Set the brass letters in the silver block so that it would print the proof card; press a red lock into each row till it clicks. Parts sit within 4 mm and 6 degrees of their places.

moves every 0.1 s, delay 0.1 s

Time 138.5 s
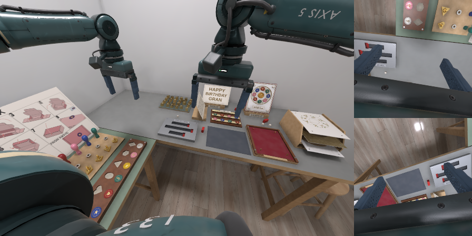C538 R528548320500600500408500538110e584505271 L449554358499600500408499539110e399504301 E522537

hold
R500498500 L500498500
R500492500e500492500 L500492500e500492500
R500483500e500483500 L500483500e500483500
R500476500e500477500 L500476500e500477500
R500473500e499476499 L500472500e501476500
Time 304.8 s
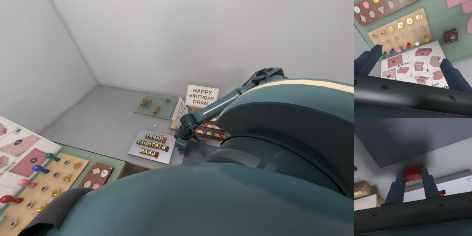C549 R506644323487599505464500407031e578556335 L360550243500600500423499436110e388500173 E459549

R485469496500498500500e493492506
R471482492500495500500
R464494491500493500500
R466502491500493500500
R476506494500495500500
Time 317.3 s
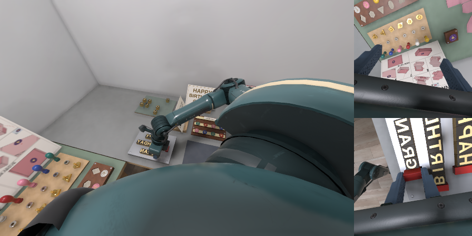C549 R476640311481598495525510596031e554568340 L360550243500600500423499436110e388499174 E459549

R504503502500500499500
R502503501502500494500
R500504500503500488500
R499506500504500486500
R498507499503500489500
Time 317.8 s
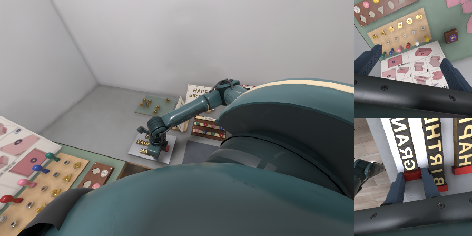C549 R476642311494600498525504597031e547569341 L360550243500600500423499436110e388499174 E459549

R499505499502500494500
hold
R500502500
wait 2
R500506500
R500510500
R500513500
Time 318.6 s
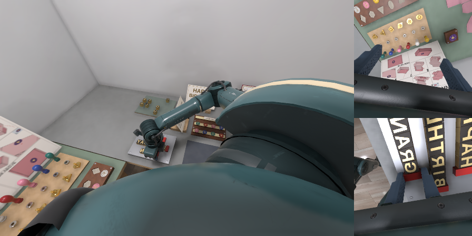C549 R476643311499600500525500597031e543570341 L360550243500600500423499436110e388499174 E459549

R500517500
R500517500
hold
R500512500
R500507500
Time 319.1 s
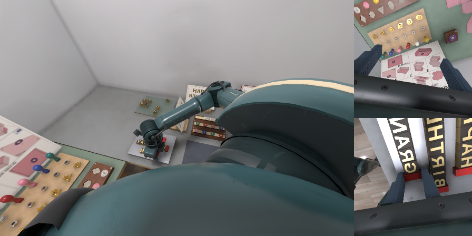C549 R475643312499600500525500597031e542571341 L360550243499600500423499436110e388500174 E459549

R500502500
R500498500
R500497500
hold
hold
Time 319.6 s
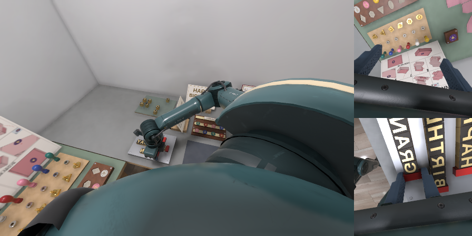C549 R476643311499600500525500597031e543571340 L360550243500600500423499436110e388499173 E459549

hold
R500497500500500500510
R500497500500500500505
hold
hold
R500498500
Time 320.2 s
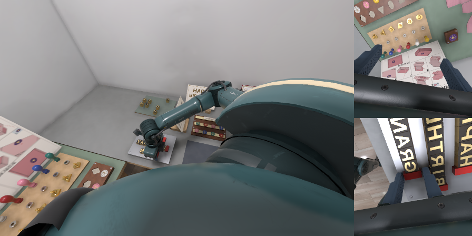C549 R476642311499600500525500597036e543570340 L360550243500600500423499436110e388499174 E459549

R500488500
R499477501
R493469505
R487466511500500499540e490483507
R481463516500500499540e486480508
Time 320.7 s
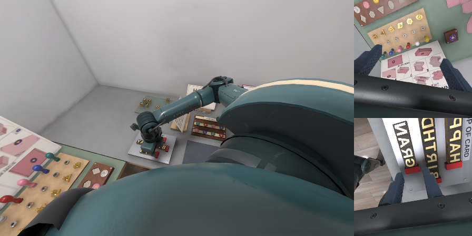C549 R474632313499600500526500597037e543567342 L360550243500600500423499436110e388499174 E459549

R477460520500500500538
R476459522
R477461521
R480470518
R484480514
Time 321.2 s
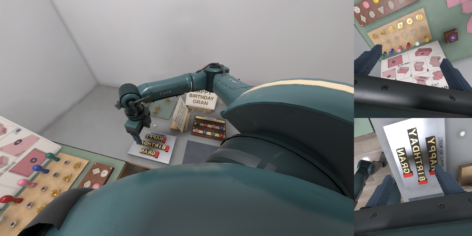C549 R462610324500600500525500597080e534556346 L360550243500600500423499436110e388499174 E459549

R490492509500500499500
R495501505
hold
hold
hold
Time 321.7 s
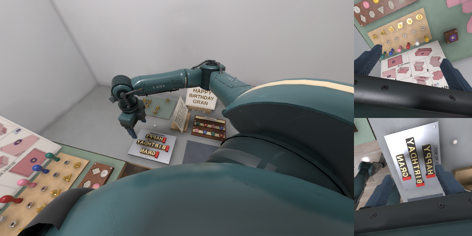C549 R459609327500600500525500597080e531555345 L360550243500600500423499436110e388499174 E459549

hold
hold
hold
hold
hold
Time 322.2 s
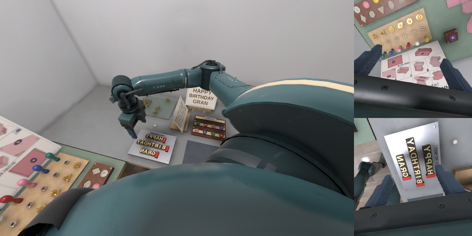C549 R459609327500600500525500597080e531555345 L360550243500600500423499436110e388499174 E459549

hold
hold
hold
hold
hold
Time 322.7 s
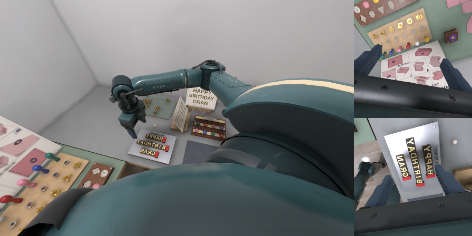C549 R459609327500600500525500597080e531555345 L360550243500600500423499436110e388499174 E459549

done
